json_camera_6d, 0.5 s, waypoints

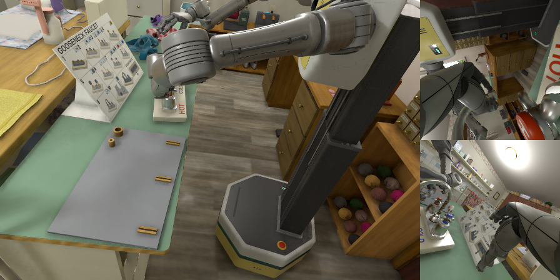R -184 -479 1195, -49 86 13, -44 -11 -89, 104, tips 9 -10 133, 25 112 135, 6 113 135, -11 113 131. L -61 -259 1051, 1 -23 97, -99 -15 -2, 15, tips 15 -29 134, 17 -73 136, 7 -47 80, -11 -44 71. Base. Camera 1479, 12 -75 -66
{"right": {"position": [-0.184, -0.479, 1.195], "rotation": [0.752, 0.499, -0.431, -0.435, -0.114, -0.893], "gripper": 0.104, "thumb": [0.009, -0.010, 0.133], "index": [0.025, 0.112, 0.135], "middle": [0.006, 0.113, 0.135], "ring": [-0.011, 0.113, 0.131]}, "left": {"position": [-0.061, -0.259, 1.051], "rotation": [-0.147, 0.963, 0.227, -0.989, -0.146, -0.021], "gripper": 0.015, "thumb": [0.015, -0.029, 0.134], "index": [0.017, -0.073, 0.136], "middle": [0.007, -0.047, 0.080], "ring": [-0.011, -0.044, 0.071]}, "base": [0.000, 0.000, 0.000]}

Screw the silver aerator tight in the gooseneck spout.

{"right": {"position": [-0.184, -0.479, 1.195], "rotation": [0.752, 0.500, -0.430, -0.435, -0.114, -0.893], "gripper": 0.104, "thumb": [0.009, -0.010, 0.133], "index": [0.025, 0.112, 0.135], "middle": [0.007, 0.113, 0.135], "ring": [-0.011, 0.113, 0.131]}, "left": {"position": [-0.060, -0.259, 1.051], "rotation": [-0.031, 0.971, 0.236, -0.979, 0.018, -0.204], "gripper": 0.000, "thumb": [0.016, -0.040, 0.131], "index": [0.018, -0.060, 0.133], "middle": [0.007, -0.047, 0.076], "ring": [-0.011, -0.044, 0.068]}, "base": [0.000, 0.000, 0.000]}
